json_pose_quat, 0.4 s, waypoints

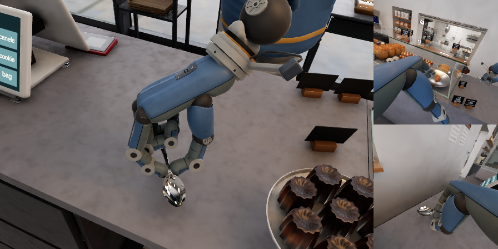R 707 -735 1015, 29 -17 -94, -27 -96 9, 0, tips 30 60 175, 33 87 178, 11 72 102, -19 69 91. L 609 67 1221, -5 -73 -68, -98 16 -9, 154, tips 26 17 196, 37 -167 199, 7 -168 200, -22 -169 194. Camera 1019 -846 1462, -65 30 -70, 37 93 5
{"right": {"position": [0.707, -0.735, 1.015], "rotation": [0.065, 0.977, -0.130, 0.159], "gripper": 0.000, "thumb": [0.030, 0.060, 0.175], "index": [0.033, 0.087, 0.178], "middle": [0.011, 0.072, 0.102], "ring": [-0.019, 0.069, 0.091]}, "left": {"position": [0.609, 0.067, 1.221], "rotation": [0.274, 0.581, -0.709, 0.290], "gripper": 0.154, "thumb": [0.026, 0.017, 0.196], "index": [0.037, -0.167, 0.199], "middle": [0.007, -0.168, 0.200], "ring": [-0.022, -0.169, 0.194]}}

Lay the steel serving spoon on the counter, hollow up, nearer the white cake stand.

{"right": {"position": [0.753, -0.731, 0.978], "rotation": [0.067, 0.976, -0.121, 0.167], "thumb": [0.031, 0.065, 0.174], "index": [0.034, 0.083, 0.177], "middle": [0.011, 0.072, 0.101], "ring": [-0.019, 0.068, 0.091]}, "left": {"position": [0.608, 0.067, 1.220], "rotation": [0.274, 0.580, -0.710, 0.291]}}
